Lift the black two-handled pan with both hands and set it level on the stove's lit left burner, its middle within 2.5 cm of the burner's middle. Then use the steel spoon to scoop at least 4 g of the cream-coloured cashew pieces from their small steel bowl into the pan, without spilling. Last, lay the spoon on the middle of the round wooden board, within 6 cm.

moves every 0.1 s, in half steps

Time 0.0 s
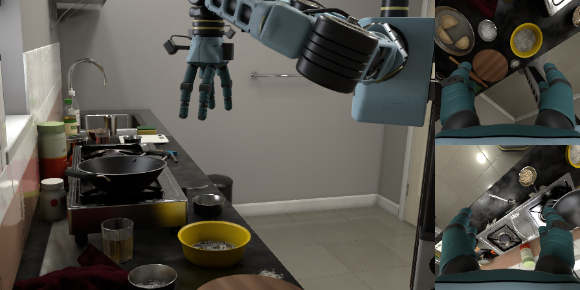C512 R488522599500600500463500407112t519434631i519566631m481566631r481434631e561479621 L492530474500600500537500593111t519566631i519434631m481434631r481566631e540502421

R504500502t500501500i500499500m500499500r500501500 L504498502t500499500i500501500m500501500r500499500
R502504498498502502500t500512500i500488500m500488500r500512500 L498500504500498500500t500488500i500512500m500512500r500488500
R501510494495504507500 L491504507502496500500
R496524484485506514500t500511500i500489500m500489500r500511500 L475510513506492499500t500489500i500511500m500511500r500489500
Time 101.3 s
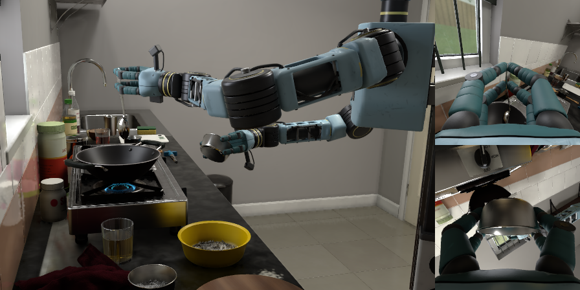C512 R497574576425504434561469428072t519457631i519545631m481547631r481455631e612561630 L437523550411496545545488588000t518505631i519494631m481493630r481506630e513523453

R506502501477500515500 L624482583468504518500e481492542
R506502501472500519500 L650482602460504523500e475494563
R504502504470502519500 L663484611458504525500e473500585
R502502502476502517500 L668492614456506525500m500529481r500476485e475502605
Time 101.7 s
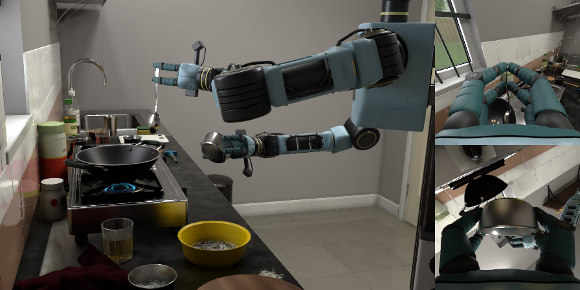C512 R497574576425488435565465432072t519457631i519545631m481547631r481455631e614568619 L458521565412495548547510588000t518505631i519494631m481493630r481506630e509522462

R502502502481502512500 L667502612456506525500e485520620
L663514611458506523500e506560630
L659524607460504523500e533598633
L655530606462504522500e561616634
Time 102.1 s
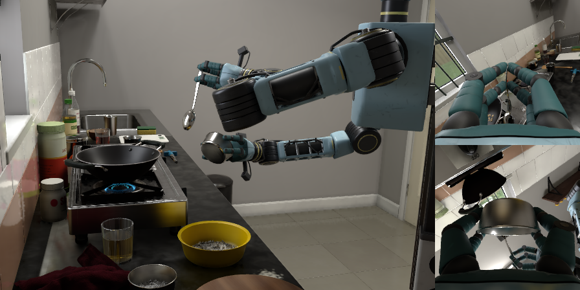C512 R497574576425479437566463435072t519457631i519545631m481547631r481455631e614570613 L489523586415496552546541579000t518505631i519494631m481493630r481506630e509530483

L650534600464504522500e569594629
L641538589466504520500e573572615
R502498498 L623542575470504517500e565546593
L585544545477504513500
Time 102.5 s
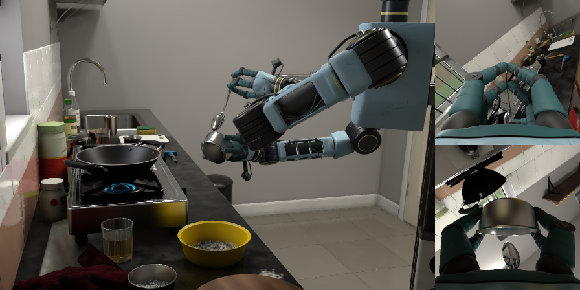C512 R497574576425479437566463435072t519457631i519545631m481547631r481455631e614570613 L510529600416497554542558569000t518505631i519494631m481493630r481506630e521544504

L550544519485504510500
L520532500
hold
hold
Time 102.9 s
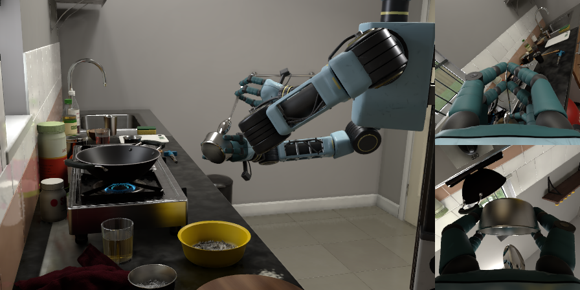C512 R497574576425479437566463435072t519457631i519545631m481547631r481455631e613570613 L516535603417497555540565565000t518505631i519494631m481493630r481506630e525546506

hold
hold
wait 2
R502498496
R499498494 L499498494
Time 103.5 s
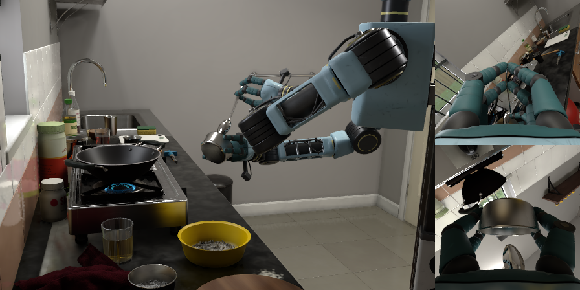C512 R497574576425479437566463435072t519457631i519545631m481547631r481455631e614570613 L516535603417497555541565565000t518505631i519494631m481493630r481506630e524546506

hold
hold
L502498496m500528481r500475484
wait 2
R502500500498500500500 L499510492498500500500
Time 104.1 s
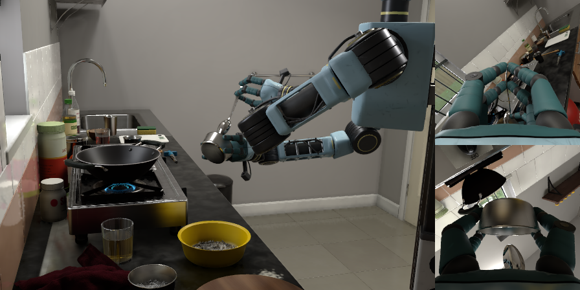C512 R497574576425479437566463435072t519457631i519545631m481547631r481455631e613570613 L516535603417497555541565565000t518505631i519494631m481493630r481506630e524546506

L494522485496498500500
R504500500496500502500 L490532479492498503500
R502500498494500505500 L487534475491500505500
R502500498494500505500 L487534473489500507500
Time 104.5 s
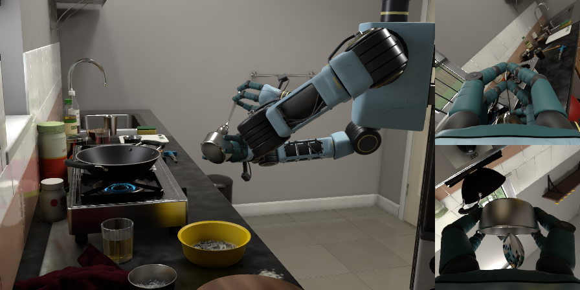C512 R497574576426477437566462436072t519457631i519545631m481547631r481455631e613571612 L514539601416498555540567563000t518505631i519494631m481493630r481506630e524547503

R502498496494500505500 L487532471489500507500e487498469
R502498498494500503500 L487524469496500502500e487498469
R502498498494500503500 L485516470506500497500
L485504470517500490500
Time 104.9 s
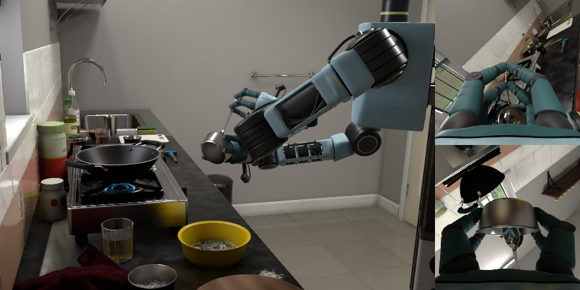C512 R497574576426473438567461437072t519457631i519545631m481547631r481455631e613571610 L511545595417498555538570560000t518505631i519494631m481493630r481506630e522547497

L485496470524500483500
L485496472528498481500
R502498500 L487500475526498483500
L492508485521498488500t500479487m500527482r500473483
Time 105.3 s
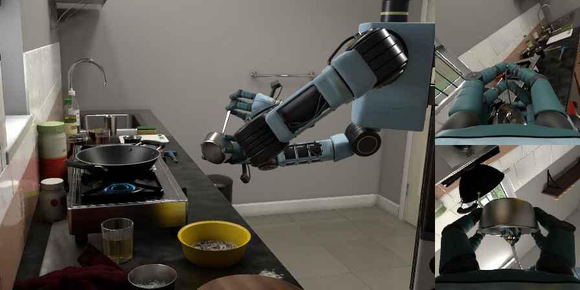C512 R497574576426472438567461437072t519457631i519545631m481547631r481455631e612571610 L509545591416498555544556570000t518505631i519493631m481494630r481507631e522549492

L497514492513500492500
L502520500508500497500
L507522505
R502498498502500500500 L512524515496500504500e506502515
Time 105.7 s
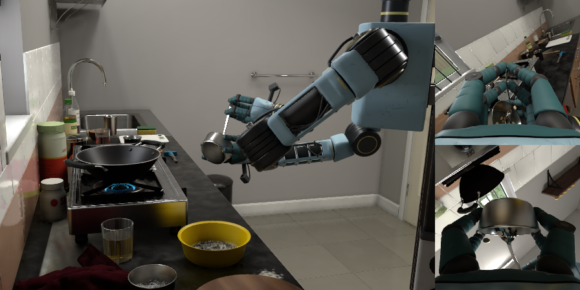C512 R497574576426472438567461437072t519457631i519545631m481547631r481455631e612571610 L508547591416497554546549574000t518505631i519493631m481494630r481507630e523551491

R502498498504500498500 L516524520489500507500e505498526
R502496498509500495500 L519520524485500508500
R502494500517500490500 L516514520
R502492498532500480500 L502492500509500493500
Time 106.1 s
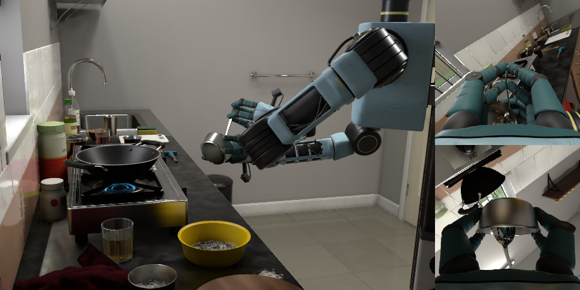C512 R497574576426476437567461436072t519457631i519545631m481547631r481455631e613571612 L510551594416497554544556571000t518505631i519493631m481493630r481506630e524551495

R502492496545498471500 L487472475532500480500
R501490494555498466500 L475460454547500471500m500529481r500475484
R499492492557498466500e451380656 L470460445555500468500e494504444
R500494496555500468500e427352645 L470464443555500468500e494504442
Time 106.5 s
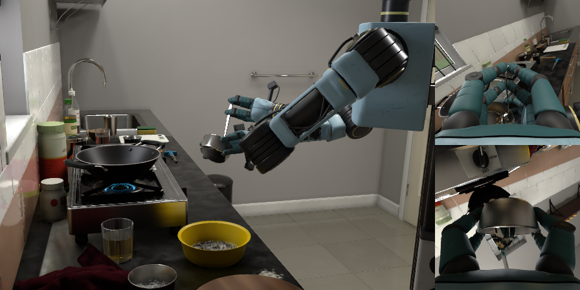C512 R497574575425509434561470427072t519457631i519545631m481547631r481455631e610559633 L508546589416497554550534580000t518506631i519494631m481493630r481505630e524552489

R502494502547500473500e427358609 L470472447549500470500
R504492504540500477500 L473478453545500473500
R502492502536500478500 L477484454542500475500
R500492496542502475500e468484500 L474486451544498475500
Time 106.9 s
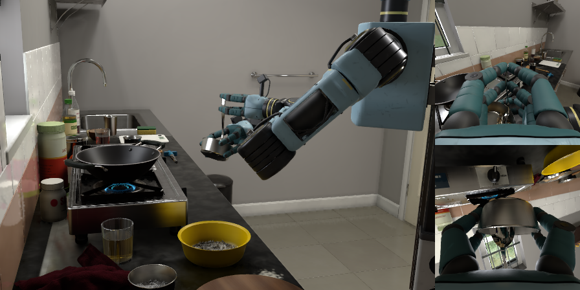C512 R497574575428534439558480421072t519457631i519545631m481547631r481455631e601541647 L503542582415497553553507584000t518506631i519494631m481493630r481505630e524553480

R495492494553502468500e447486490 L467490437553498468500
R495492492564502461500e420476483 L455498422564498461500
R493494493572502456500 L450510413574500456500
R495494491573502454500 L448522409577500453500
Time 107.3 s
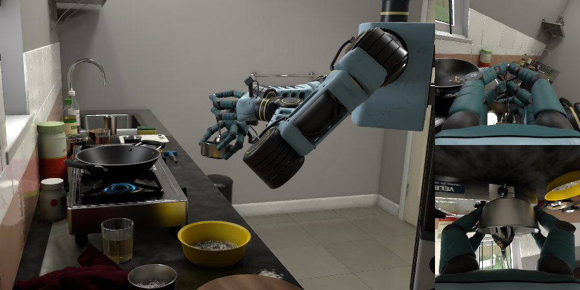C512 R497574575437563454555494417072t519457631i519545631m481547631r481455631e590538645 L497541572414497552550471581000t518506631i519494631m481493630r481505630e526553467

R497494488575502453500 L448538411581500451500e533492402
R497494488575500453500 L452552415583500449500e538488409
R499496488575500453500 L455568420585498446500e542490421
R499498488571498454500e388436396 L462580430585498446500e545496435
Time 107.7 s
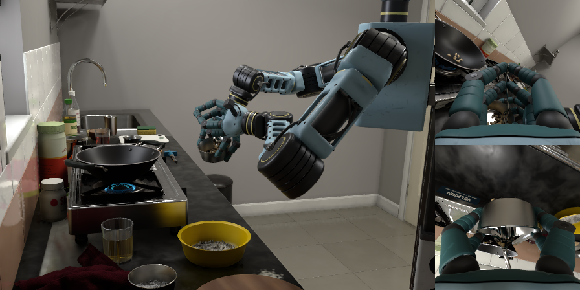C512 R496575575458590489555516418072t519457631i519545631m481547631r481455631e570530633 L487548557414497550535425557000t518506631i519494631m481492631r481505630e532552451

R501500490566500459500e406442394 L470588443583500449500r500476485e543504453
R501500492556500464500 L477588456577500453500e539510470
R503498494541500473500 L487582471568500458500e532514484
R504498496526500483500 L492572481558500463500
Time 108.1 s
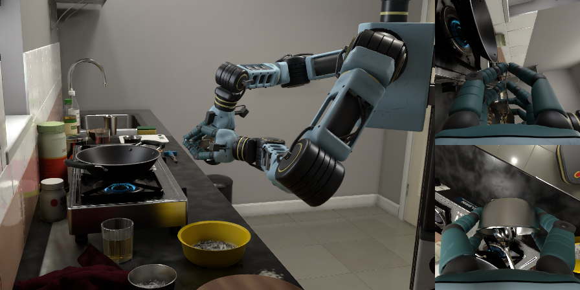C512 R495575574479595524561532427072t519457631i519545631m481547631r481455631e557522618 L481563547413499549510402515000t518506631i519494631m481492631r481505630e539553445

R506500495515498490500 L497564490551500468500
L499556494543500473500
R504500500502500498500 L497540490532500478500
R504500500496500500500 L492522485519500486500
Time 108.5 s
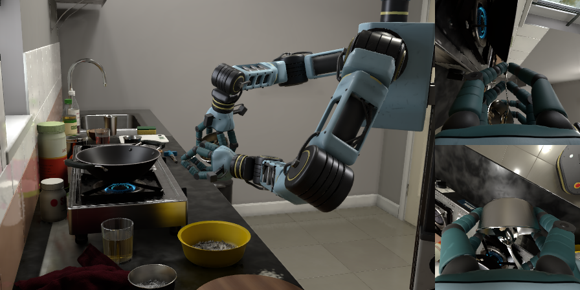C512 R496575574485593533563535431072t519457631i519545631m481547631r481455631e555521614 L480575545413500549491402484000t518506631i519494631m481492631r481505630e543556445

R504500502491500505500 L489502477506500495500
R504498502487500508500 L485490473498500500500
R504496502485500510500 L485480472494500503500
R504496502487500508500 L487480473494500505500
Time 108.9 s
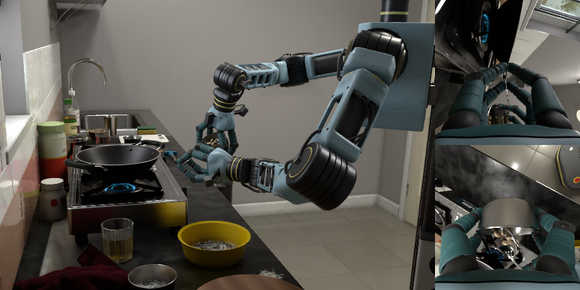C512 R496575574481595527562532428072t519457631i519545631m481547631r481455631e556521617 L477575540413501549489402483000t518506631i519494631m481493631r481505630e543553442

R504498502489500507500 L490482479494500505500
L492486487
hold
R502500502498500500500
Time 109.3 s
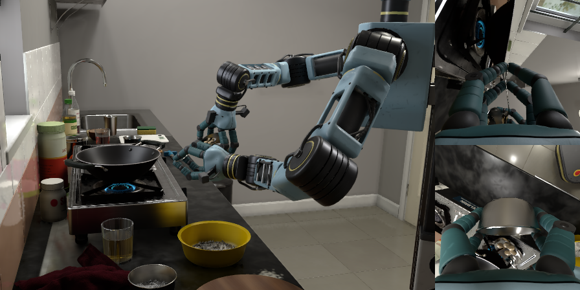C512 R496575574478595522561531427072t519457631i519545631m481547631r481455631e558522620 L476572538413501549491401485000t518506631i519494631m481493631r481505630e542550439

hold
L504498500
hold
hold
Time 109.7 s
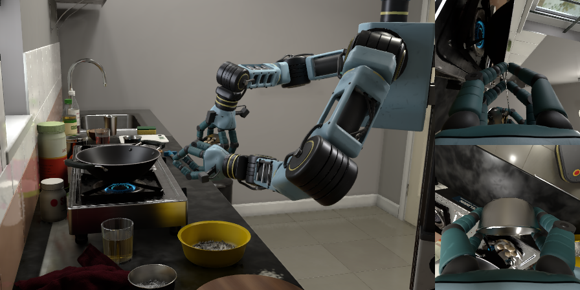C512 R496575574479595521561530427072t519457631i519545631m481547631r481455631e558522620 L476572537413501549491401486000t518506631i519494631m481493631r481505630e542550439

hold
R504498502
R505498506 L505498506
Lt501479488i499530480m499530480r499476485
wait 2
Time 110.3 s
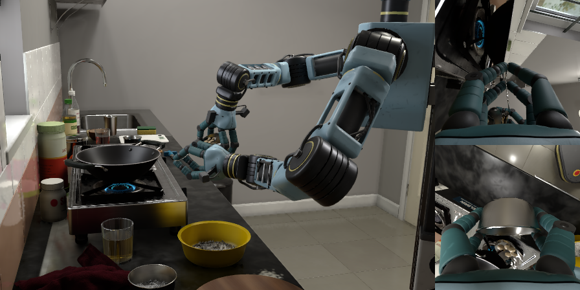C512 R496575574479595521561530427072t519457631i519545631m481547631r481455631e558522620 L476572538413501549491401485000t518506631i519494631m481493631r481505630e542551439

hold
L499494492498500502500
L494486483496500502500
L484474468494500505500
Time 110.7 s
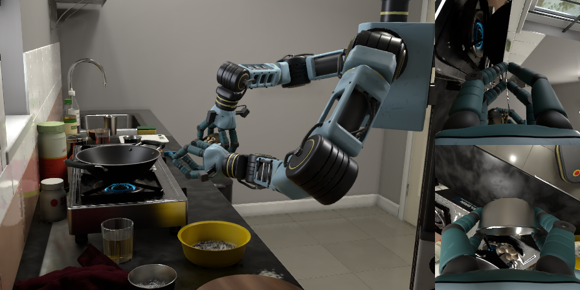C512 R496575574479595521561530427072t519457631i519545631m481547631r481455631e558522620 L475571537413501549492401486000t518506631i519494631m481493631r481505630e542550438

L475462454492500505500
L456452447491498507500e482444464
L440444446491496507500
L422436448493494507500
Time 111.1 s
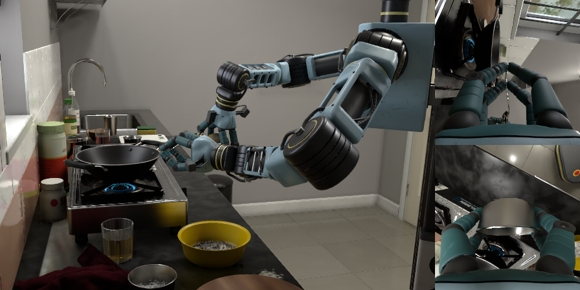C512 R496575574479595521561530427072t519457631i519545631m481547631r481455631e558522620 L468564528413500549495400491000t518506631i519494631m481493631r481505630e540541432

L412432451492494505500
L407436456491494505500
L403446462489494507500
R504498502496500502500 L400460473485494510500
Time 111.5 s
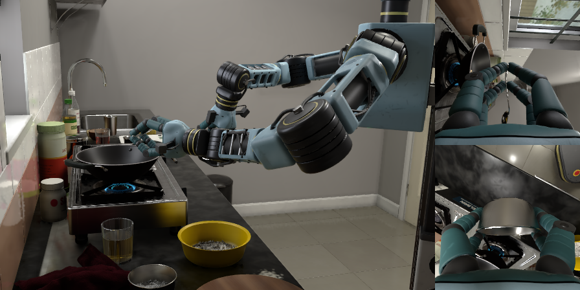C512 R496575574479595521561530427072t519457631i519545631m481547631r481455631e558522620 L450553520411500545499400498000t518506631i519494631m481493631r481505630e536534430

R504496502491500507500 L400474483483496510500
R504494502481500512500 L398482491481496510500
R505494506474500517500 L399488495479496510500
R505492506468500520500 L401490499477494513500e457512551
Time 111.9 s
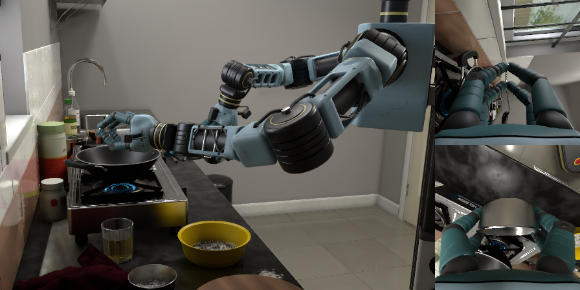C512 R496574574472595511559526424072t519457631i519545631m481547631r481455631e561524625 L432550518410499544505401509000t518506631i519494631m481493631r481505630e531535435

R505494506466500520500 L408492502475496513500
R505492506464500522500 L426492506470496515500
R506494503464500522500 L451492511462496518500
R506494503464500522500 L482494522454498523500
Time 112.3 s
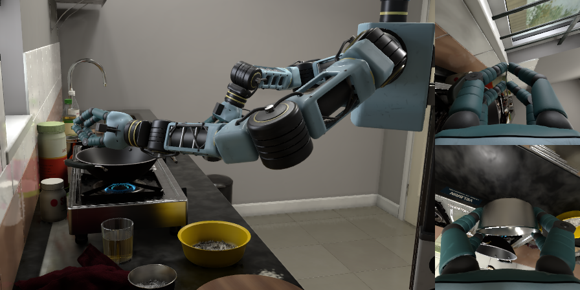C512 R496573574461592494556518419072t519457631i519545631m481547631r481455631e569527634 L420549518409499542513404524000t518506631i519494631m481493631r481505630e525536443

R507496505464500522500 L506494532447498528500
R507496505462500524500 L519494540443500530500
R507498505462500524500 L525492547441500531500
R507498507464500522500 L530484557439500531500
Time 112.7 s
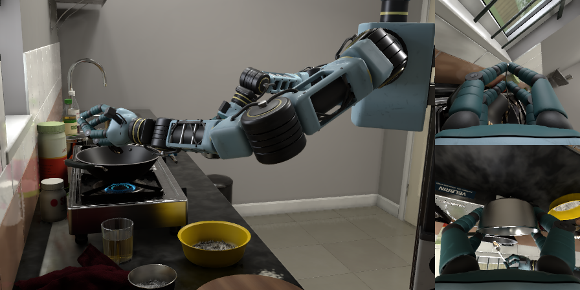C512 R496573574448581473554507416072t519457631i519545631m481547631r481455631e579532641 L422548525409497542529423557000t518506631i519494631m481493630r481505630e522535445

R505498508464498522500 L535474565437500531500
R505500506464498522500 L540466572435500531500
R505500506464500524500 L543466576435500533500e471476529
R506500503464500524500 L545472582435500533500
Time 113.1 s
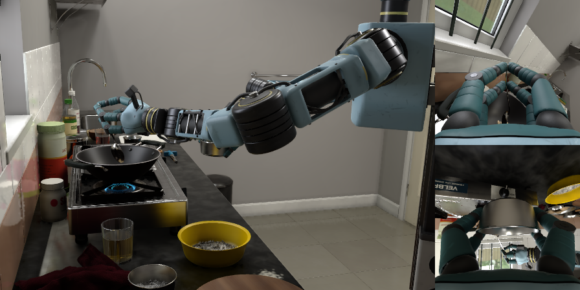C512 R496572575440568459555497416072t519457631i519545631m481547631r481455631e590536645 L427544536410496543540452578000t518506631i519494631m481493630r481505630e518532449

R506500503464500524500 L545480584437500533500
R506502503462500522500e544510511 L541488576443500528500
R507504505462500522500 L533490563454502523500
R506504503464500522500 L520476536
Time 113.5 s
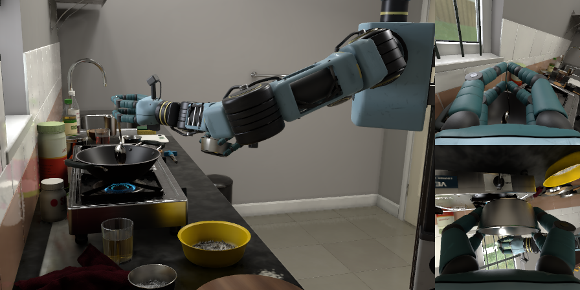C512 R497572575431547444556485418072t519457631i519545631m481547631r481455631e598538647 L434541550411496545545491589000t519506631i519494631m481493630r481505630e514530456

R506504501464498522500 L509456509492502503500
R504504500466500522500e518512498 L501436490506500497500
R500504502468502522500 L496420480511500495500
R500506502468502520500 L494424481513500494500
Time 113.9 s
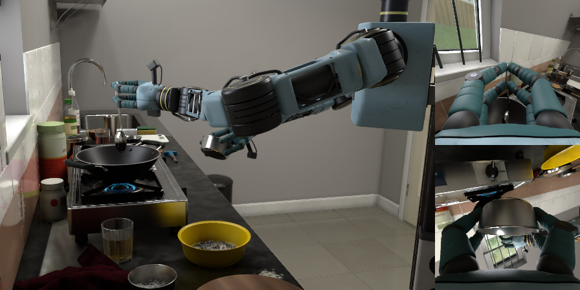C512 R497573575427527437559477422072t519457631i519545631m481547631r481455631e602541647 L434531549411496545545489589000t519506631i519494631m481493630r481505630e513526454

R502504502468502522500 L494436485511500495500
R504504504472502519500 L499462490
R504502504478502517500 L499478494
R504502504485502510500
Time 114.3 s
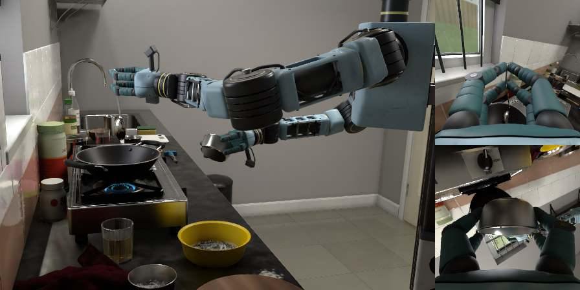C512 R497573576425509435561471426072t519457631i519545631m481547631r481455631e611558634 L433524548411496545545484588000t519506631i519494631m481493630r481505630e513523453

hold
hold
hold
R502498498
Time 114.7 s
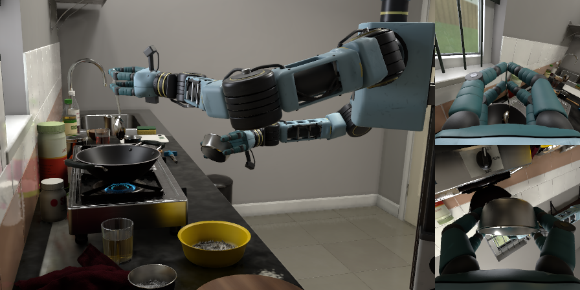C512 R497574576425507435561470427072t519457631i519545631m481547631r481455631e612560631 L433524548411496545545484588000t519506631i519494631m481493630r481505630e513523453

hold
hold
R502498496
L504500498
hold
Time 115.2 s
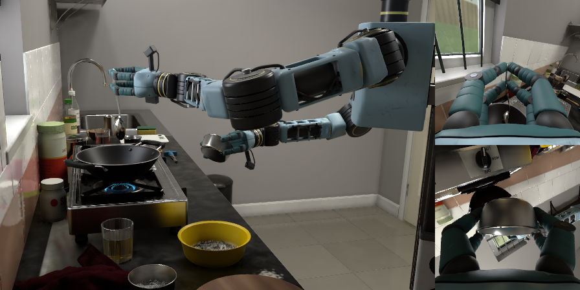C512 R497574575425507435561470427072t519457631i519545631m481547631r481455631e612560631 L433524547411496545545484588000t519506631i519494631m481493630r481505630e513523453

hold
R502498500
L502498500
hold
R502498500498500502500 L517494510496500502500
R502498500494500505500 L537492522492500505500
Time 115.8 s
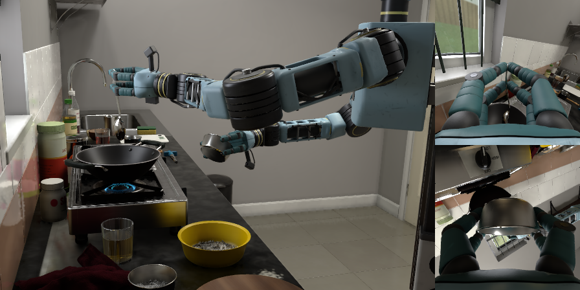C512 R497574575425506435561470427072t519457631i519545631m481547631r481455631e612560631 L433524548411496545545485588000t519506631i519494631m481493630r481505630e513523452

R502500502487500509500 L574486550481502510500e488492521
R504502502477500515500 L613482576472504517500e482492538
R504502504472500517500 L644480599462504522500e476494557
R504502504470500519500 L661482609458504523500e474502577
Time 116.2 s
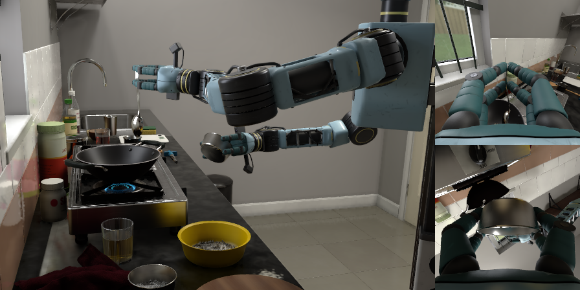C512 R497574576425494434563466430072t519457631i519545631m481547631r481455631e614566622 L449522559412495547547501588000t519506631i519494631m481493630r481506630e511522457

R504502504474500517500 L667490612456504525500e475504599
R502502502479502514500 L668498614456506525500e481512617
R502500502487502508500 L663510613458506525500e498546627
L659520611460506523500e527590634
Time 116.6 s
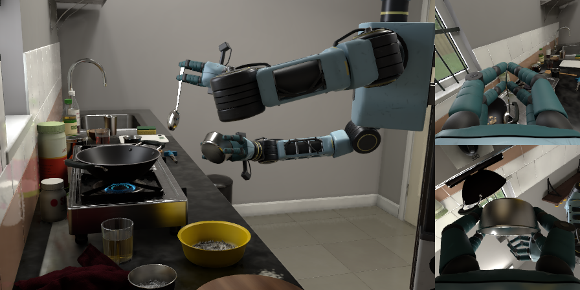C512 R497574576426479436566463435072t519457631i519545631m481547631r481455631e613570613 L477521578414495550547530583000t519506631i519494631m481493630r481506630e508524476

L657530605462504522500e555616633
L652534602464504520500r500475484e569600631
L643538593466504520500e574578619
L630540582468504520500e570552601
